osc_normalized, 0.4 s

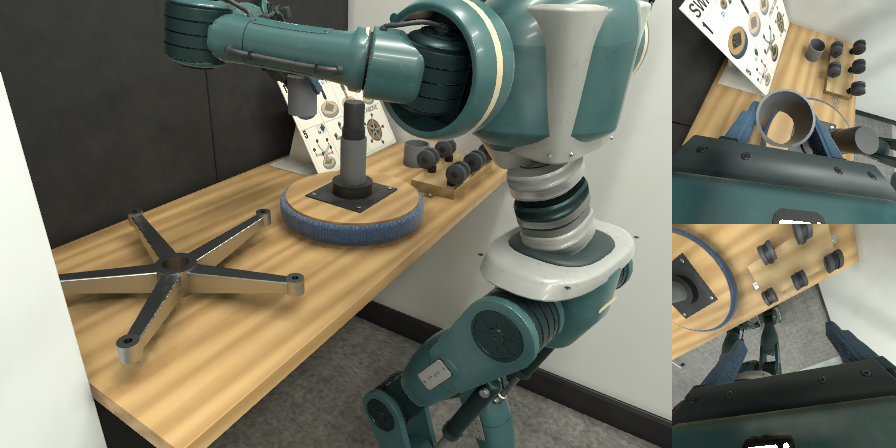R 296 -284 344, 0 0 -100, 0 -100 0, 110. L 531 75 282, 22 -67 -71, -95 -31 -1, 64. Base. Camera -375 756 507, 68 -58 -45, -65 -76 1

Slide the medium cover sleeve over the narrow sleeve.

[0.000, 0.000, 0.000, 0.000, 0.000, 0.000, -1.00, -0.475, -0.159, 0.429, 0.007, 0.005, -0.278, 0.00, 0.000, 0.000, 0.000]
